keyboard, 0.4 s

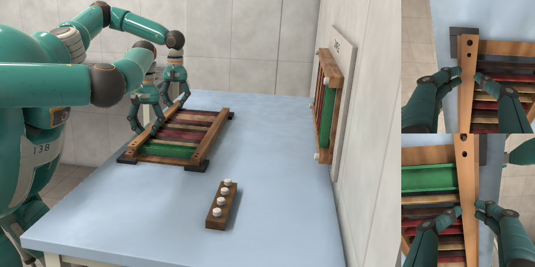R -161 404 1099, 0 100 0, -97 0 24, 21, tips 0 -19 145, 12 19 146, -12 19 146. L -91 404 1391, 0 100 0, 97 0 -23, 21, tips 0 19 146, 12 -19 146, -12 -19 146. Base. Camera 458, 0 35 94, 100 -1 0

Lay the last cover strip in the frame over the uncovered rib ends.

R> f1 x15 L> f2 x15 middle 0 1 -1
